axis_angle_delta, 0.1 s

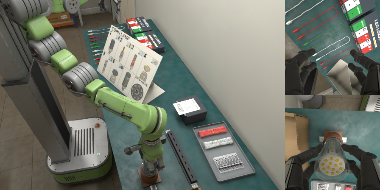R 421 -573 911, 1 -1 -100, -20 98 -1, 38, tips 19 -27 146, 18 27 145, -18 26 145, -18 -27 146. L 368 440 1038, 8 -7 -99, 92 -38 10, 80, tips 18 48 147, 18 -48 147, -18 -48 147, -18 48 147. Base. Camera 332 -939 1656, 12 68 -72, 98 -18 -1

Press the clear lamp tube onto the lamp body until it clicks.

right position: -0.3 0.3 -2.0; rotation: 0.72 0.69 0.03 0.8; gripper: 2.3; thumb: -0.1 2.6 -1.1; index: 0.2 -3.8 -1.6; middle: 0.2 -3.8 -1.7; ring: 0.2 3.8 -1.7
left position: 0.2 -0.2 0.1; rotation: 0.77 0.64 0.00 0.2; gripper: 8.0; thumb: 0.0 0.0 0.0; index: 0.0 -0.1 0.0; middle: 0.0 -0.1 0.0; ring: 0.0 0.1 0.0
base: 0.0 0.0 0.0
